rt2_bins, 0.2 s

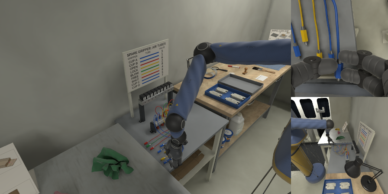R 584 166 58, 23 -8 -97, -92 31 -24, 2, tips 0 -15 159, 15 8 161, -15 13 160. Base. Camera 175 684 941, 63 -55 -54, -69 -72 -7

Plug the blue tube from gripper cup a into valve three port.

0 128 128 128 128 128 128 255 128 128 128 128 128 128 128 128 128 128 128 128
